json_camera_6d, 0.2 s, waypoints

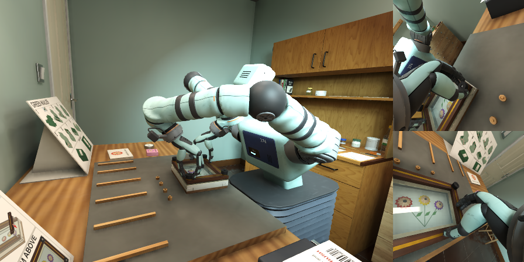R 17 104 728, -6 98 19, -92 -13 38, 60, tips 13 3 104, 20 75 105, 5 76 105. L -21 127 571, -5 98 19, -100 -4 -4, 18, tips 13 -23 104, 21 -53 106, 5 -54 106. Base. Camera 1131, 5 -98 -19
{"right": {"position": [0.017, 0.104, 0.728], "rotation": [-0.395, 0.153, -0.906, -0.917, -0.126, 0.379], "gripper": 0.060, "thumb": [0.013, 0.003, 0.104], "index": [0.020, 0.075, 0.105], "middle": [0.005, 0.076, 0.105]}, "left": {"position": [-0.021, 0.127, 0.571], "rotation": [0.030, 0.189, -0.981, -0.998, -0.041, -0.039], "gripper": 0.018, "thumb": [0.013, -0.023, 0.104], "index": [0.021, -0.053, 0.106], "middle": [0.005, -0.054, 0.106]}, "base": [0.000, 0.000, 0.000]}

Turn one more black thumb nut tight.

{"right": {"position": [0.016, 0.112, 0.730], "rotation": [-0.393, 0.156, -0.906, -0.918, -0.117, 0.378], "gripper": 0.058, "thumb": [0.011, 0.005, 0.105], "index": [0.020, 0.075, 0.105], "middle": [0.005, 0.075, 0.107]}, "left": {"position": [-0.022, 0.127, 0.571], "rotation": [0.028, 0.189, -0.982, -0.998, -0.041, -0.036], "gripper": 0.002, "thumb": [0.013, -0.027, 0.103], "index": [0.020, -0.049, 0.105], "middle": [0.005, -0.050, 0.105]}, "base": [0.000, 0.000, 0.000]}
